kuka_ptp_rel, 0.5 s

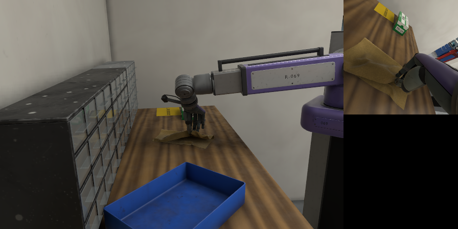R joints 54 84 73 -34 -95 107, 282 -494 52, 3 1 -100, -94 -34 -3, 0, tips 15 39 122, 21 52 120, 4 49 124, -13 48 119, -28 75 108. Torso joints 673. Camera 1093 163 423, -70 -66 -28, -68 73 -3

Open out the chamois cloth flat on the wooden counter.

PTP_REL {A1 1.65, A2 2.40, A3 -0.3, A4 1.97, A5 -0.53, A6 -2.42}
